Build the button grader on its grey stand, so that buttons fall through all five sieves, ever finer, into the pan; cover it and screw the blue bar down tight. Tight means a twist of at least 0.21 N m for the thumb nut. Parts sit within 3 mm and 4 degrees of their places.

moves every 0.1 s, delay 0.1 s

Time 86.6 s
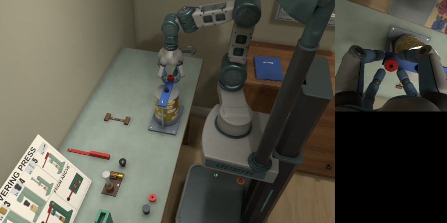C546 R503717510500600500442500419044t500469657i532500657m500532657r468500658e570629496

R500500500500442500500
R500500500500442500500
R500500500500442500500
R500499500501442500500
R500499499501442501500
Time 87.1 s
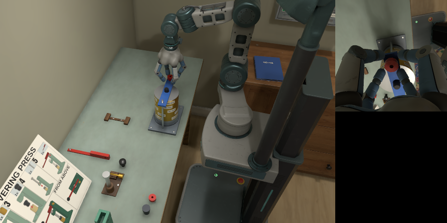C546 R503718510500600500544499410044t500469657i532500657m500532657r468500658e570629497

R500500499500446500500
R501500500500466500500
hold
R500500500
R500500500500500500500
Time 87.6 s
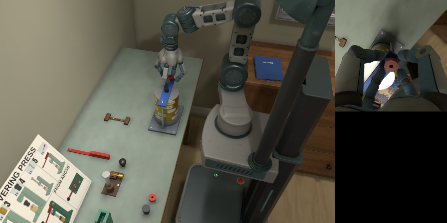C546 R503717510500600500593500463044t500469657i532500657m500532657r468500658e571629497

hold
hold
R500499500500502500500t500505501i495500501m500494500r506500500
R500499500500506500500t500511501i489500501m500488500r512500500
R500499500500519500500t500512500i489500500m500488500r512500500
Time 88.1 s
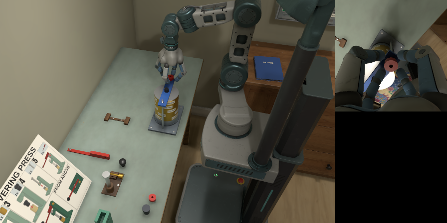C546 R503717510500600500592500461038t500471658i530500658m500529657r471500658e571629497

R500500500500534500500t500503500i494500500m500495500r505500500
R500500500500547500500t500505497i492500496m500492496r508500496
R500500500500554500500t500512493i483500491m500482490r518500490
R500500500500557500500t500518490i475500485m500474484r527500484e500500503
R500499500500558500500i476500486r525500485
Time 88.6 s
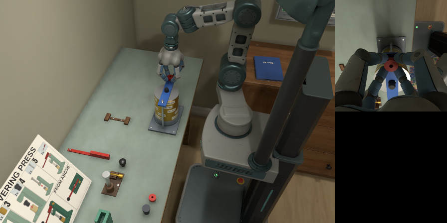C546 R503717510500600500540500408024t500479657i522500657m500522657r479500657e571629496

R500499500500559500500
R499499500500559500500m500476486
R500499500500558500500i477500487
R500499500500558500500
R500499500500558500500
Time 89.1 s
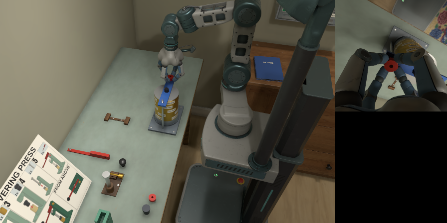C546 R503717510500600500438500421023t500479656i521500656m500521657r479500657e570629497

R500499500500558500500
R500499500500558500500
R500499500500558500500
R500499500500559500500
R500499500500559500500
